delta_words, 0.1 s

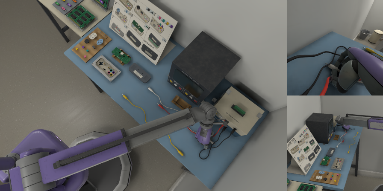R 339 1060 72, 47 87 -14, -47 12 -88, 0, tips 18 36 104, 19 57 103, 7 33 81, -9 30 73, -17 30 64. Base. Camera 1056, -2 95 30, 100 2 0

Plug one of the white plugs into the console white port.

R down 2 tipaway 0 open 1t500505497i501494497m500499495r500499495l501500497 B500500500
